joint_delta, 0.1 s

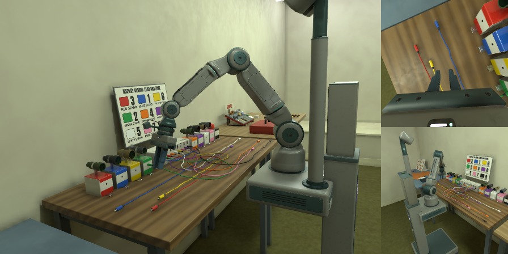R joints -23 30 27 101 -6 35 -25, 448 420 111, 9 32 -94, 96 -27 0, 20. Torso joints 485. Base. Camera -228 1177 440, 55 -81 -18, -83 -55 -5

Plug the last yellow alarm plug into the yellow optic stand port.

R498539540494487495427500 B500500500
